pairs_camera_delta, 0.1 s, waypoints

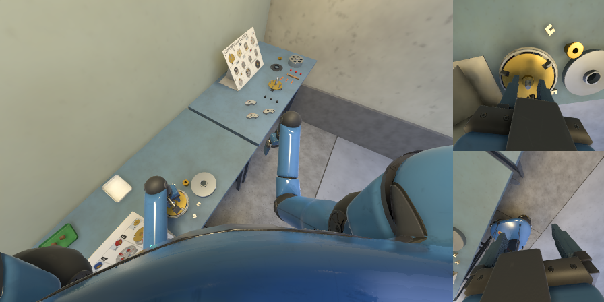R 246 -3 832, 0 50 86, 99 -14 8, 94. L -256 241 797, 0 51 86, 84 -47 28, 39. Base. Camera 895, 0 -51 -86

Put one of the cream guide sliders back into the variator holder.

R: position x=+0 y=+0 z=+0 | L: position x=-18 y=-58 z=+7 rotation rx=+0.2 ry=+9.9 rz=+16.8 grip=-10 | base forward=+0 left=+0 turn_left=+0.0
